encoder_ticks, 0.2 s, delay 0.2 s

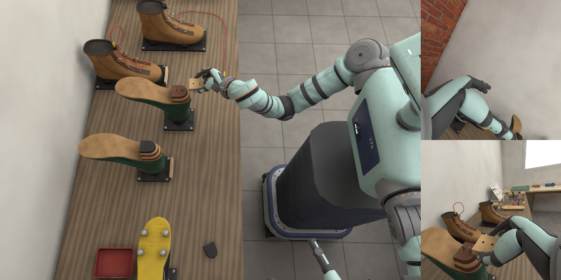R joints 51 -2 -6 108 1 -134 148, 591 -200 256, 79 0 -61, 0 -100 0, 23, tips 14 17 104, 12 67 105, 6 37 55. L joints -13 84 71 132 101 -66 135, 398 333 509, 63 -75 -18, -76 -65 2, 81, tips 13 10 103, 18 -89 104, 3 -89 105. Torso joints 212. Camera 542 336 1052, 0 -39 -92, -100 -1 0
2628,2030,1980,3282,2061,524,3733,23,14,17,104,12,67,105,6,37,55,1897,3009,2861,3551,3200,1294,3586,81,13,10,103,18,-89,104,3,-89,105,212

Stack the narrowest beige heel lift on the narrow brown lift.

2679,2057,1991,3170,2059,592,3739,7,14,22,103,13,61,104,6,38,55,1897,3009,2861,3551,3200,1294,3586,81,13,10,103,18,-89,104,3,-89,105,212
